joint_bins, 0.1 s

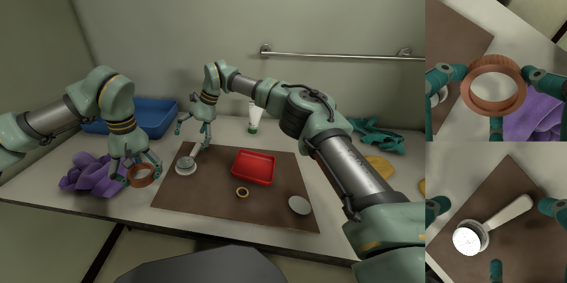R joints 98 15 -92 52 -99 96 -75, 650 -55 918, 4 34 -94, -11 -93 -34, 111, tips 0 -66 147, 53 31 146, -55 32 147. L joints 92 28 -73 101 -136 136 154, 481 118 932, -1 0 -100, -66 75 1, 69, tips 0 40 146, 38 -23 146, -37 -21 146. Torso joints 245. Base. Camera 113 -17 1295, 78 -16 -60, -20 -98 0

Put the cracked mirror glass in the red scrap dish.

132 125 124 137 124 132 139 167 128 130 128 126 127 128 130 127 128 128 128 128 128 128 128 128 98 128 128 128 128 128 128 128 128 128 128 128 128 128
